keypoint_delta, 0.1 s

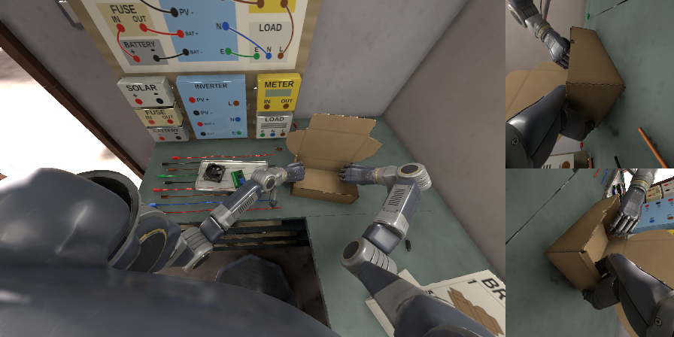R 416 631 378, 21 84 49, -97 12 20, 13, tips 14 34 123, 22 63 126, 4 61 124, -12 59 122, -28 60 109. L 185 639 419, 18 71 68, -98 17 8, 4, tips 10 -36 122, 21 -53 123, 4 -57 123, -12 -59 122, -28 -62 109. Base. Head 20 55. Camera 665, 0 82 57, 100 0 0

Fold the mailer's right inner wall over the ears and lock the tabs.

R511507491468494523491486518t505518494i499485494m500494498r500497499l500500500 L499513499507497501499499502t507480493i499506497m500501499r500504498l500502500 B500500500
